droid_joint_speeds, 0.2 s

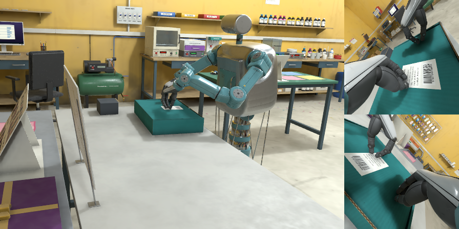R joints 60 21 -64 113 17 -91 62, 513 -37 94, 14 2 -99, 98 13 15, 4, tips 15 38 124, 21 56 125, 4 56 125. L joints 56 27 -36 88 -116 76 158, 570 123 95, 4 -6 -100, -53 84 -7, 6, tips 14 -35 125, 21 -56 125, 4 -57 125. Torso joints 281. Base. Camera 1246 1865 568, -36 -89 -27, -93 36 5

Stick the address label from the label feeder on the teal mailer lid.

[0.00, 0.00, 0.00, 0.00, 0.00, 0.00, 0.00, 0.94, 0.000, 0.000, 0.000, 0.000, 0.000, 0.000, 0.000, 0.000, 0.000, 0.09, -0.09, -0.03, -0.20, 0.00, -0.03, -0.09, 0.95, 0.004, -0.005, 0.000, 0.000, 0.000, 0.000, 0.000, 0.000, 0.000, 0.000, 0.000, 0.000, 0.00]
